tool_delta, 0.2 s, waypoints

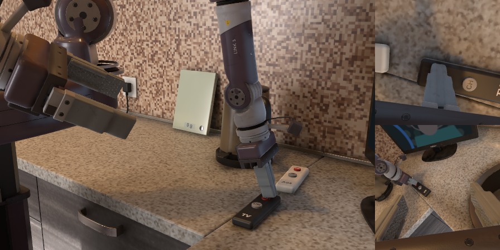R -88 102 486, 82 44 36, 25 27 -93, 94. L 177 365 809, 28 96 -6, -54 10 -84, 0. Camera 1282, 0 26 97, 100 0 0

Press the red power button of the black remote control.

R500500500 L506498478
